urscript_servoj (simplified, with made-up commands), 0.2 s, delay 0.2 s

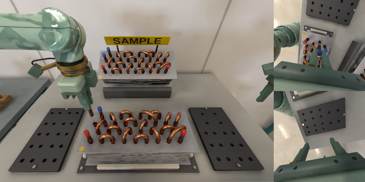R joints 108 77 -87 103 -130 126 -108, 444 -436 223, -1 0 -100, 100 1 -1, 70. L joints 129 38 -109 112 141 -98 9, 446 154 240, 0 0 -100, 100 1 0, 14. Torso joints 281. Base. Head 0 41. Camera 174 0 525, 76 0 -65, 0 -100 0
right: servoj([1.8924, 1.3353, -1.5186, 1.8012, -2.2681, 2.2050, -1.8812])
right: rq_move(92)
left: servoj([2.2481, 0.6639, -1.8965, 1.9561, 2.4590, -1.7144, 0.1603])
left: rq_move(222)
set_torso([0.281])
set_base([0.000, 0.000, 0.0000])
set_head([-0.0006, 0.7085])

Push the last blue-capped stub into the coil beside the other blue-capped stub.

left: servoj([2.2180, 0.6670, -1.9004, 1.9619, 2.4195, -1.6951, 0.1573])
left: rq_move(255)
set_base([0.000, 0.000, 0.0001])
